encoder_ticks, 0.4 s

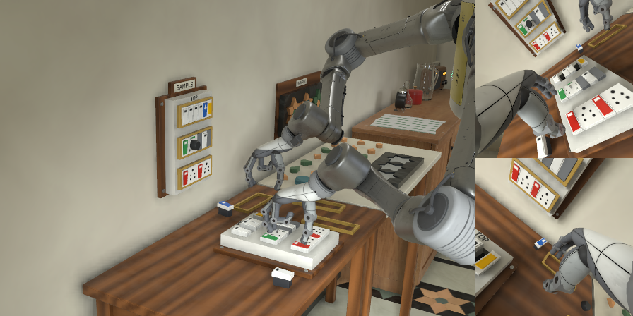R joints 65 42 -106 109 16 -71 121, 593 -110 98, 4 1 -100, 99 -15 4, 59, tips 12 13 134, 26 88 135, 7 88 135, -11 43 71. L joints 9 46 -58 124 -7 -63 62, 471 173 88, 11 -3 -99, -97 23 -11, 69, tips 12 -9 134, 26 -93 135, 7 -94 135, -11 -43 71. Torso joints 871. Camera 269 1413 647, 25 -92 -29, -96 -26 2
2785,2521,843,3294,2235,1235,3420,59,12,13,134,26,88,135,7,88,135,-11,43,71,2156,2571,1392,3463,1974,1330,2758,69,12,-9,134,26,-93,135,7,-94,135,-11,-43,71,871

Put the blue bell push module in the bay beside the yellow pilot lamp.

2794,2396,901,3083,2310,1173,3487,59,13,13,134,26,88,135,7,88,135,-11,43,70,2139,2705,1441,3483,2101,1381,2760,68,12,-9,134,26,-93,135,7,-93,136,-11,-43,71,870
